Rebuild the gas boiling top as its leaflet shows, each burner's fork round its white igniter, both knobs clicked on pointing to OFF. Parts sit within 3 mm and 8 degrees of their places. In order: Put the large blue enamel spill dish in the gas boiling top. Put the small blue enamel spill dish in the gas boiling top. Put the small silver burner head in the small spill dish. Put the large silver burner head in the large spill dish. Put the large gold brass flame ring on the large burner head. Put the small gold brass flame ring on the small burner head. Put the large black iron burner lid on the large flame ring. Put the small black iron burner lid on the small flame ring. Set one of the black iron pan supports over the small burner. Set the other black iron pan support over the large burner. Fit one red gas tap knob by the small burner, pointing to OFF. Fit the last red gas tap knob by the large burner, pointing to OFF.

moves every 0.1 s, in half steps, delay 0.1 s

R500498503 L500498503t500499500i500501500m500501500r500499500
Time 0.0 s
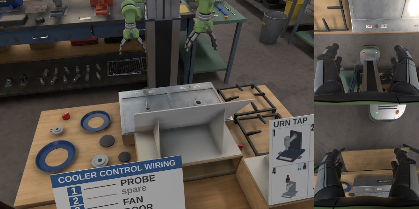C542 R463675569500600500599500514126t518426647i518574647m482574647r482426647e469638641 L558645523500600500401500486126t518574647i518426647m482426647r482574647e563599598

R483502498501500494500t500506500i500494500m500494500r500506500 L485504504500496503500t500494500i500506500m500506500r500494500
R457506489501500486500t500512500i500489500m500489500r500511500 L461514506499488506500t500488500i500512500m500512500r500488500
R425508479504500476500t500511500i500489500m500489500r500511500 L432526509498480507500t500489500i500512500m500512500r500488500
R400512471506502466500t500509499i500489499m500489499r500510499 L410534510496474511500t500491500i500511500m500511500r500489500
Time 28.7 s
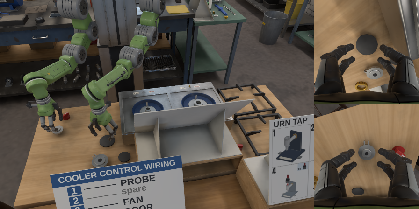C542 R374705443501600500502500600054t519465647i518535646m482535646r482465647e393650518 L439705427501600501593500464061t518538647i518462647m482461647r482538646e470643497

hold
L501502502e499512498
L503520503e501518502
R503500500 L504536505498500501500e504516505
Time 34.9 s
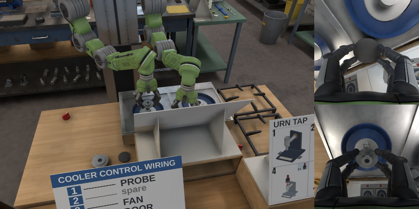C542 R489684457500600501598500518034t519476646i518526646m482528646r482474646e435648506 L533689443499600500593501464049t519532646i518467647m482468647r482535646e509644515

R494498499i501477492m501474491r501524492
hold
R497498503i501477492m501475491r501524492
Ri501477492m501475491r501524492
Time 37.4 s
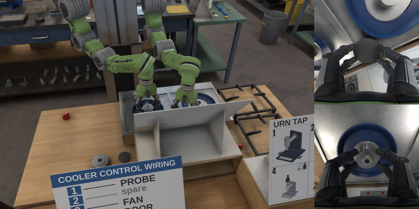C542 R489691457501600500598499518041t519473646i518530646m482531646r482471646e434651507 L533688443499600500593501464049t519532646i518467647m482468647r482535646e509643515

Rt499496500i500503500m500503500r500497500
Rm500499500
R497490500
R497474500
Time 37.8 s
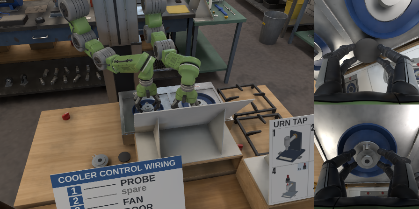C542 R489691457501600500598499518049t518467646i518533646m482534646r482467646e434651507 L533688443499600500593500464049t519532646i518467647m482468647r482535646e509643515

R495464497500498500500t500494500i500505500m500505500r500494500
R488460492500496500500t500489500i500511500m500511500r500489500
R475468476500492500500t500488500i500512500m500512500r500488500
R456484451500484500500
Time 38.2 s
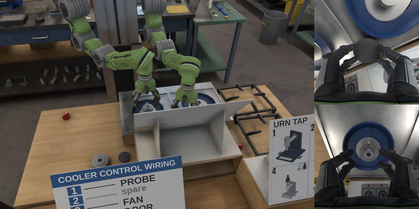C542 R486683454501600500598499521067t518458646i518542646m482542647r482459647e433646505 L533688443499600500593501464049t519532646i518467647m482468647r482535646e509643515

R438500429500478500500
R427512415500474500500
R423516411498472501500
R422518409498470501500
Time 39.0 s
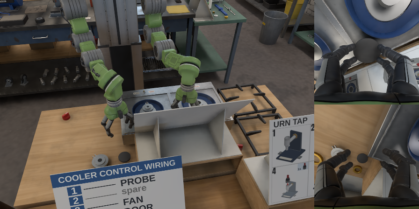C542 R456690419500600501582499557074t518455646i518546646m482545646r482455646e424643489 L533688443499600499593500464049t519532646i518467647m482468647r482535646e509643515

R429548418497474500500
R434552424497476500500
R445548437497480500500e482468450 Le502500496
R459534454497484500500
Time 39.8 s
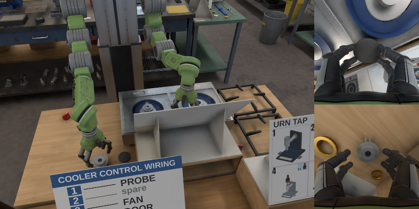C542 R436705395500600500565500576075t518455646i518546646m482545646r482455646e417635470 L533688443499600500593500464049t519532646i518467647m482468647r482535646e509644515

hold
hold
hold
R499498506
hold
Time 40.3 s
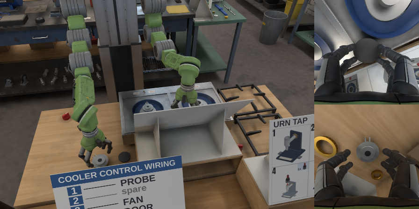C542 R437705395500600500565500576075t518455646i518546646m482545646r482455646e417635470 L533688443499600500593500464049t519532646i518467647m482468647r482535646e509644515

hold
hold
R501512504e505510493
R504526505
R503534503
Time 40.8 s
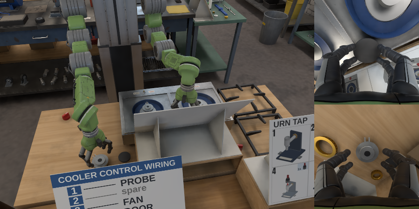C542 R437706396500600500565500576075t518455646i518546646m482545646r482455646e417636471 L533688443499600499593500464049t519532646i518467647m482468647r482535646e509644515

R500534503
R497528505
R498514504t500503500i500497500m500497500r500503500
R498506504t500505500i500494500m500495500r500505500
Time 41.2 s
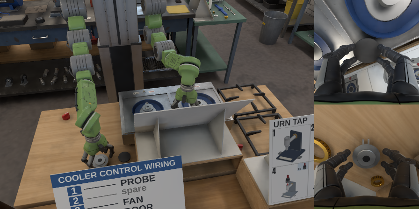C542 R438714396500600500565500576075t518455646i518546646m482545646r482455646e417638470 L533688443499600500593500464049t519532646i518467647m482468647r482535646e509644515

R498502504t500505500m500495500r500505500
Rt500505500i500495500m500495500r500505500
Rt500505500i500495500m500495500r500505500
R497498503t500505500i500495500m500495500r500505500
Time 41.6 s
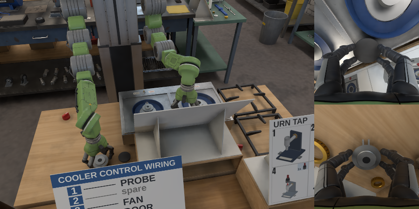C542 R438715396500600500565500576063t518460646i518540646m482540646r482460646e417638470 L533688443499600500593500464049t519532646i518467647m482468647r482535646e509644515

Rt500499500i500495500m500495500r500505500
Rt500502500
Rt500510499i500486498m500486498r500513498
Rt500518497i500477495m500477495r500523495
Rt500519496i500474494m500474494r500527494
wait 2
Ri500474494r500525494
hold
R499496506
hold
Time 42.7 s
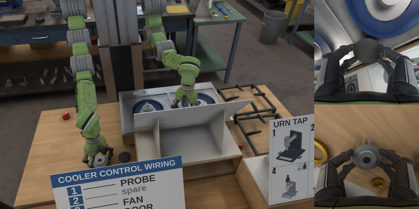C542 R437715396500600500565500576056t519464646i518537646m482536646r482464646e417638470 L533688443499600500593500464049t519532646i518467647m482468647r482535646e509644515

hold
hold
R495484504 L498480501
R495468504 L497462500
R495454509500504500500 L497458500
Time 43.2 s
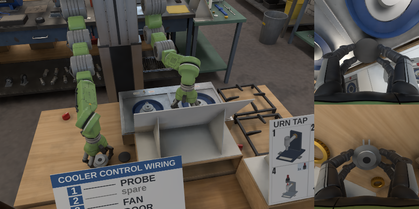C542 R437714396500600500565500576056t519464646i518537646m482536646r482464646e417639470 L533687443499600500593500464049t519532646i518467647m482468647r482535646e509643515

R492444522500510500500 L498464501
R485438544500524500500 L498478501
R478434568500536500500
R473432580503544500500 L498496504
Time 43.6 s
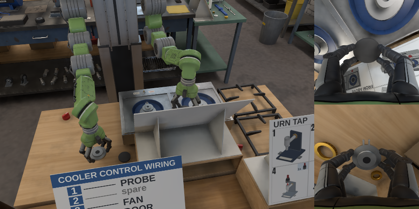C542 R435701402500600499575501567056t519464646i518537646m482536646r482464646e414644480 L532680442499600500593501464049t519532646i518467647m482468647r482535646e510639514

R471430584503546500500
R474432581503546500500
R476438575504542502500
R481452558504532502500
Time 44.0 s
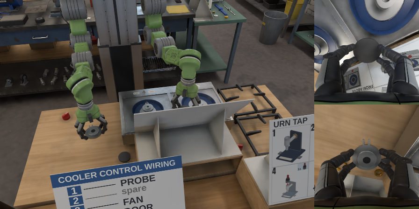C542 R429686420500600498593500538056t519464646i518537646m482536646r482464646e410645495 L532680443499600500593501464049t519532646i518467647m482468647r482535646e510639514

R488468539504522499500
R493484519
R495494507504504502500
Re501480502
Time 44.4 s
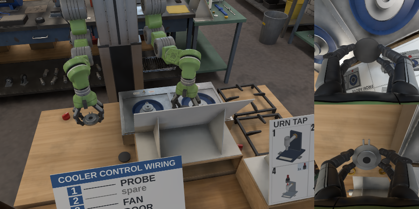C542 R427680427501600499597500525056t519464646i518537646m482536646r482464646e409643498 L532680443499600500593501464049t519532646i518467647m482468647r482535646e510639514

Re500482503
hold
hold
hold
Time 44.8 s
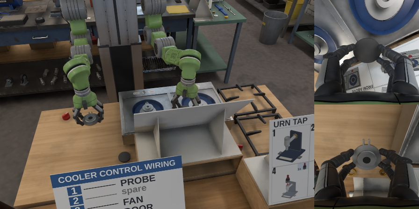C542 R427680427500600500597500524056t519464646i518537646m482536646r482464646e409641498 L532680442499600500593500464049t519532646i518467647m482468647r482535646e510639514

hold
R500500500
hold
hold
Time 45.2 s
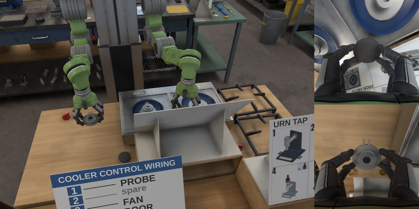C542 R427681427500600501597500524056t519464646i518537646m482536646r482464646e409641498 L532680442499600500593500464049t519532646i518467647m482468647r482535646e510639514

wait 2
B499499505
R498498501 B498498513
B496496522
B495495531
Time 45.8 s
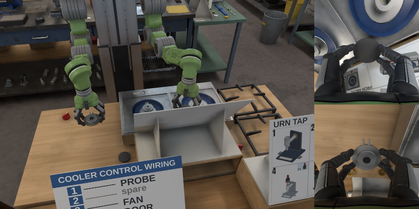C542 R429681426500600501596500526056t519464646i518537646m482536646r482464646e410641498 L534680444499600500594500466049t519532646i518467647m482468647r482535646e510639515

B494494540
B492492548
B491491555
B490490561
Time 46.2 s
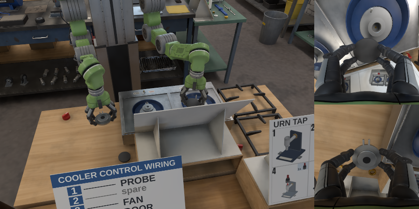C542 R445681428500600500592500539056t519464646i518537646m482536646r482464646e417641496 L547680461499600500598501479049t519532646i518467647m482468647r482535646e513639530

B489489567
B488488571
B488487575
B488487578
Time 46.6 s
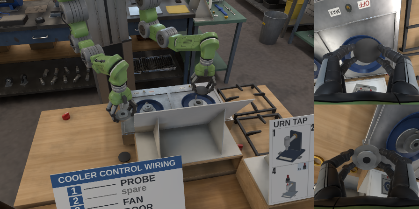C542 R465681434499600500583500555056t519464646i518537646m482536646r482464646e424641496 L559680484499600499600501497049t519532646i518467647m482468647r482535646e514639544

B488487579
B487487579
B487487579
B488487578
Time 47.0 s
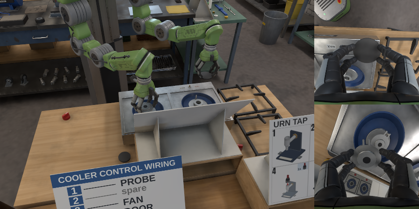C542 R493681450499600500565500576056t519464646i518537646m482536646r482464646e438641498 L570680523500600499597501524049t519532646i518467647m482468647r482535646e509639571

B488487575
B489488571
B490489565
B490490559
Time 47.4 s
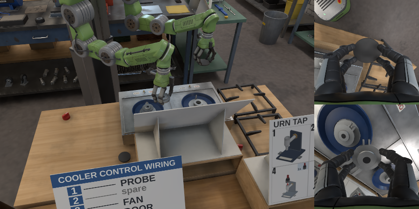C542 R510681466499600500549500587056t519464646i518537646m482536646r482464646e445641501 L570680553500600499590501543049t519532646i518467647m482468647r482535646e503639585

B491491553
B493493546
B494494538
B495495530
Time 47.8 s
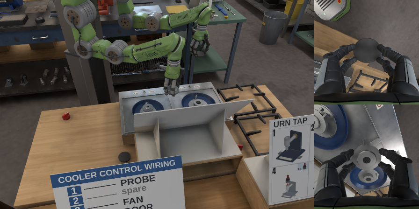C542 R521680481499600500533500594056t519464646i518537646m482536646r482464646e452641505 L566680577500600499582500558049t519532646i518467647m482468647r482535646e495639598

B496497521
B498498511
Ri501474494m501475494r501525494
Ri501474494m501475494r501525494
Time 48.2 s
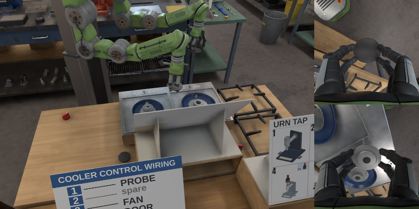C542 R525681488499600500527500596056t519464646i518537646m482536646r482464646e454641507 L563680587500600499578501563049t519532646i518467647m482468647r482535646e490639602

Ri501474494m501475494r501525494
Ri501474494m501475494r501525494
Ri501474494m501475494r501525494
Ri501474494m501475494r501525494
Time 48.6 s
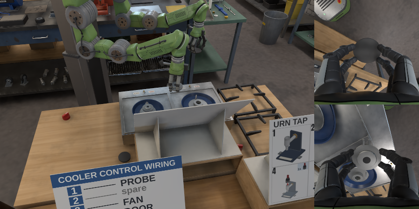C542 R525681487499600500527500596056t519464646i518537646m482536646r482464646e454641507 L563680586500600499578500563049t519532646i518467647m482468647r482535646e490639602

Ri501474494m501475494r501525494
Ri501474494m501475494r501525494
Ri501474494m501475494r501525494
Ri501474494m501475494r501525494
R502498496500506500500i502474494m502475494r502525494
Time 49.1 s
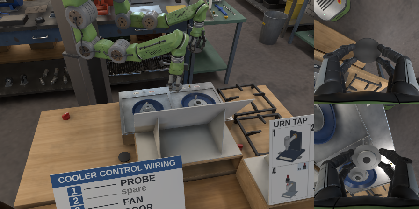C542 R525681487499600500527500596056t519464646i518537646m482536646r482464646e454641507 L563680586500600499578500563049t519532646i518467647m482468647r482535646e490639602

R514498488500518500500i502474494m502475494r502525494e518494493
R527500480500534500500i502474494m502475494r502525494e529490488
R539502472500550500500i502474494m502475494r502525494
R548504467499558498500i502474494m502475494r502525494
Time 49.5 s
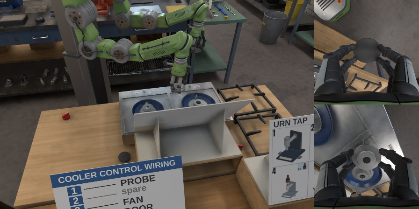C542 R530681484499600500545500589056t519464646i518537646m482536646r482464646e457640505 L563680587500600499578500563049t519532646i518467647m482468647r482535646e490639602

R551504465499560498500i502474494m502475494r502525494
R550504463500560497500i502474494m502475494r502525494
R550502463499562496500i502474494m502475494r502525494
R549502465497560497500i502474494m502475494r502525494
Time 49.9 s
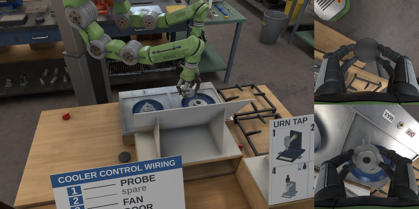C542 R541683476499600501580501560056t519464646i518537646m482536646r482464646e469639500 L563680586500600499578500563049t519532646i518467647m482468647r482535646e490639602

R546502467497558497500i502474494m502475494r502525494
R541502471499550496500i502474494m502475494r502525494
R530500480500536497500i502474494m502475494r502525494
R515498487499522498500i502474494m502475494r502525494
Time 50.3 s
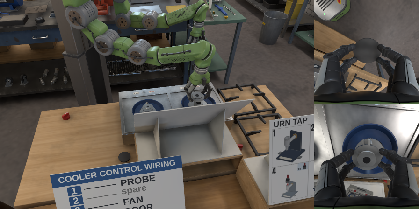C542 R551684469499600500597501524056t519464646i518537646m482536646r482464646e479636495 L563680586500600499578500563049t519532646i518467647m482468647r482535646e490639602

R503496495497510497500i502474494m502475494r502525494
Ri502474494m502475494r502525494
R496498501i502474494m502475494r502525494
Ri502474494m502475494r502525494
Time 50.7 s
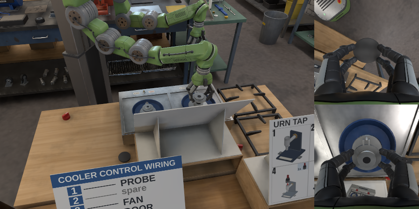C542 R553684468500600499598500517056t519464646i518537646m482536646r482464646e481634494 L563680586500600499578500563049t519532646i518467647m482468647r482535646e490639602

R497500500502500499500i502474494m502475494r502525494
R497506500i502474494m502475494r502525494
R497512500502500499500i502474494m502475494r502525494
R497512503i502474494m502475494r502525494
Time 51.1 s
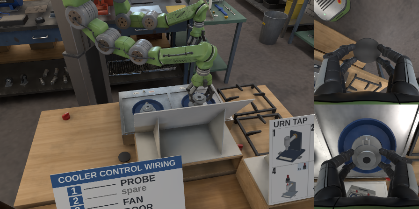C542 R553686468500600501598500517056t519464646i518537646m482536646r482464646e481635494 L563680586500600499578500563049t519532646i518467647m482468647r482535646e490639602

R496510501i502474494m502475494r502525494
R496512501i502474494m502475494r502525494
R497514500i502474494m502475494r502525494
R497514500i502474494m502475494r502525494
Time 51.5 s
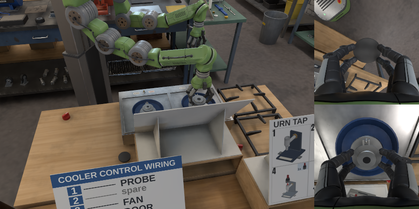C542 R553689468500600501598499517056t519464646i518537646m482536646r482464646e480637494 L563680586500600499578500563049t519532646i518467647m482468647r482535646e490639602

R496510501i502474494m502475494r502525494
Ri502474494m502475494r502525494
Ri502474494m502475494r502525494
Ri502474494m502475494r502525494
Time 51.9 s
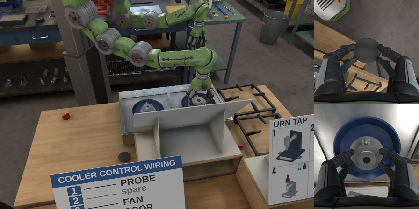C542 R553691468501600500598499517056t519464646i518536646m482536646r482464646e480637494 L563680586500600499578500563049t519532646i518467647m482468647r482535646e490639602

Ri502474494m502475494r502525494
R497500500t500510499i501485498m501486498r501514498
Rt500501500i500499500m500499500r500501500
Rt500499500i500501500m500501500r500499500
Rt500499500i500501500m500501500r500499500
Rt500498500i500501500m500502500r500499500
Rt500498500i500502500m500502500r500498500
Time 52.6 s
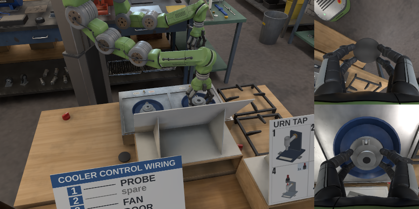C542 R553691468500600501598499517061t519461647i518539646m482539646r482462647e480637494 L563680586500600499578500563049t519532646i518467647m482468647r482535646e490639602

Rt500495500i500505500m500505500r500494500
Ri500505500
Ri500503500m500503500r500497500
hold
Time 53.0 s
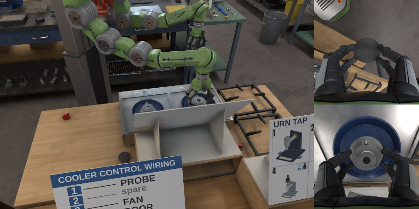C542 R553691468501600501598499517070t519457647i518543646m482543646r482457647e480638494 L563680586500600499578500563049t519532646i518467647m482468647r482535646e490639602

R496490501
R496472501
R492460499t500499500i500501500m500502500r500499500
R482458494
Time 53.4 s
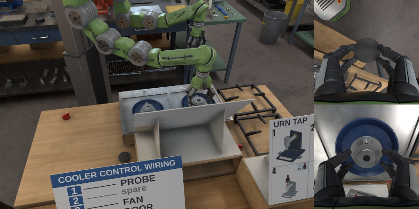C542 R553687468501600501598499517070t519457647i518543646m482543646r482457647e480637494 L563680586500600499578500563049t519532646i518467647m482468647r482535646e490639602

R460470484
R431486467501496502500r500499500
R403500456501494502500
R388506450
